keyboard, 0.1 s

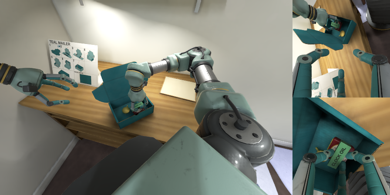R -44 506 378, 0 100 0, 52 0 -86, 30, tips 0 -29 147, 15 13 144, -15 13 144. L -324 316 311, 55 77 33, -3 41 -91, 71, tips 0 43 146, 38 -22 146, -38 -22 147. Base. Head -40 48. Camera 570, 1 75 66, 100 -1 0

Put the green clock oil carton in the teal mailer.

R> d3 r18 w2 k1 e2 z10 thumb 0 -3 0 index 4 2 0 middle -4 2 0
